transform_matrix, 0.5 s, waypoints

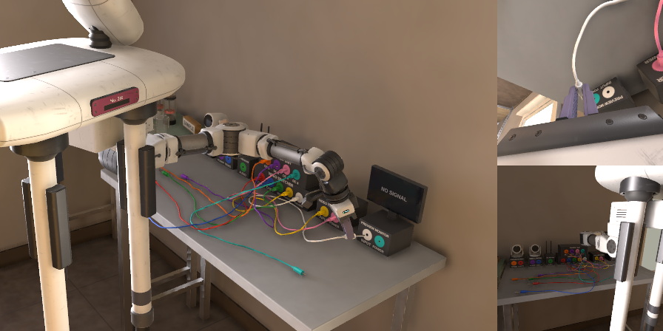R 558 -533 935, 24 -29 -93, 76 65 0, 12. Base. Camera -817 -965 1729, 80 45 -40, 51 -86 6
matrix: -0.602 0.760 0.244 0.558 0.703 0.649 -0.290 -0.533 -0.379 -0.003 -0.925 0.935; gripper: 0.012
base: 0.000 0.000 0.000

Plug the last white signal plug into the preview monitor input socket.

matrix: -0.844 0.413 0.342 0.590 0.381 0.911 -0.159 -0.529 -0.377 -0.003 -0.926 0.905; gripper: 0.000
